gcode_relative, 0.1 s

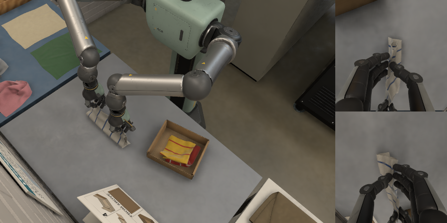R 530 -102 103, 0 1 -100, -99 15 0, 0, tips 0 -6 145, 23 13 147, 0 11 149, -23 12 147. L 548 64 98, 1 0 -100, 99 -15 1, 0, tips 0 5 145, 23 -12 146, 0 -11 149, -23 -13 147. Base. Camera 903 499 1202, -44 -26 -86, -62 78 8

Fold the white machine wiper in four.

T1 G91 G1 X2.0 Y-1.0 Z-0.9
T2 G91 G1 X2.5 Y-0.6 Z-0.4 A0.0 B0.0 C0.0 S0.2
